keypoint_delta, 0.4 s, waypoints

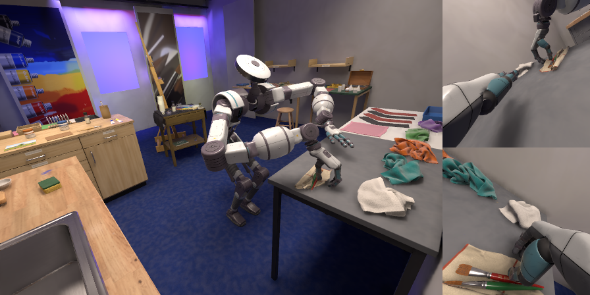R 460 583 832, -2 100 6, 65 6 -75, 34, tips 22 31 153, 30 85 155, 6 85 155. L 665 590 1142, 4 91 -42, -10 42 90, 35, tips 73 -128 92, 38 -177 119, 6 -189 126. Base. Camera 1407, -3 41 91, 100 8 0

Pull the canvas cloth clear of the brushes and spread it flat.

R498500503510501487488499512t500508500i500489499m500492500 L500500500500498496500502504t500500500i500500501m500500500
